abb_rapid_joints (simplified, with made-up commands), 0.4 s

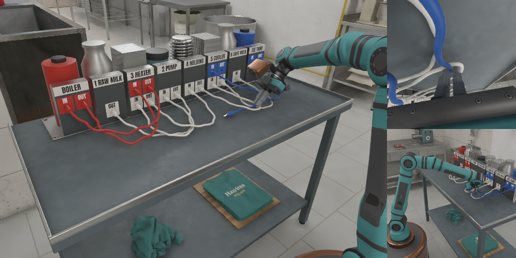R joints 2 12 99 37 87 -120, 716 109 43, -21 61 -76, -94 -33 -1, 7. Camera -305 638 568, 84 -20 -51, -23 -97 2
MoveAbsJ [2.3,12.3,98.7,37.3,86.8,-120.2], v10, fine, tool0;
g_MoveTo 7.2;

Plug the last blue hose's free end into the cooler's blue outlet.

MoveAbsJ [6.1,13.3,95.6,34.8,92.4,-123.6], v100, fine, tool0;
g_MoveTo 6.8;
